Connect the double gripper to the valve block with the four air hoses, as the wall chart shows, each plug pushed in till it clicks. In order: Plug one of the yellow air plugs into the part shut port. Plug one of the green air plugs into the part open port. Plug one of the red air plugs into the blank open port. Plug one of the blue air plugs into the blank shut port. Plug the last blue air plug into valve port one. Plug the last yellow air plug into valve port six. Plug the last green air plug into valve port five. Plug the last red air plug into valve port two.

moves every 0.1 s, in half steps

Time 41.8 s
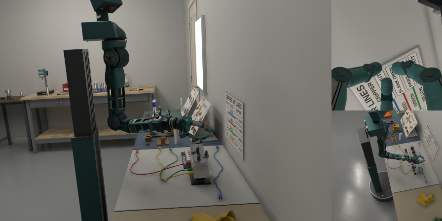C512 R549593584594533497483555582018t500482652i515509652m485509653e432585628

R576478516557536493500
R573482521564536496500
R566488529569534496500
R560492531569532496500
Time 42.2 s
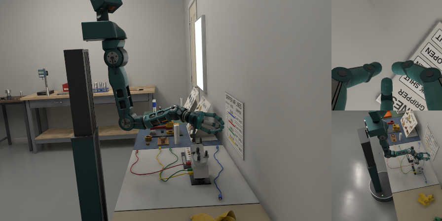C512 R565588588594532488509512599018t500482652i515509652m485509653e448584624

R553492535570530498500
R548494539572530500500
R540498545572530500500
R535502548572530500500
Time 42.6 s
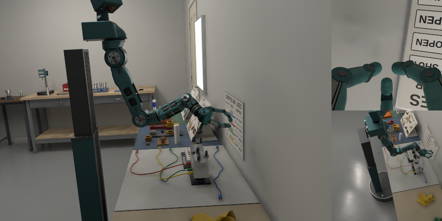C512 R576587597592537485530460587018t500482652i515509652m485509653e466580624

R529506553571530502500
R524510559571530502500
R516516565570530504500
R511520569571532505500
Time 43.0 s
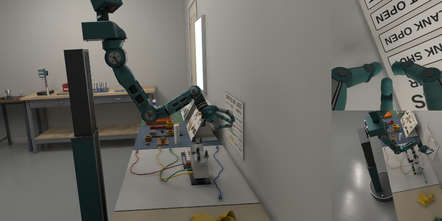C512 R581590610588546486546424546018t500482652i515509652m485509653e477575626

R506522572569534506500
R504524576569534506500
R502526580569534509500
R499526580568536512500
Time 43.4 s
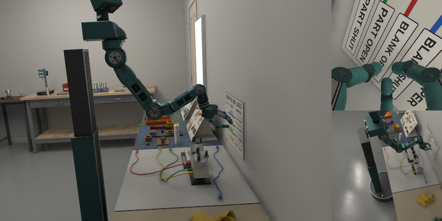C512 R581596627582556490555417490018t500482652i515509652m485509653e482572628

R497524581567538513500
R496522582566538516500
R496518582566538516500
R497516581566540519500
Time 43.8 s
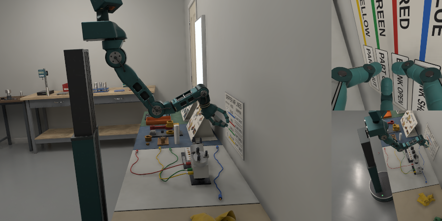C512 R580601645573568498553442438018t500482652i515509652m485509653e485571630

R497514577565540522500
R496512575564540523500
R494510574562540524500
R496508572562540527500
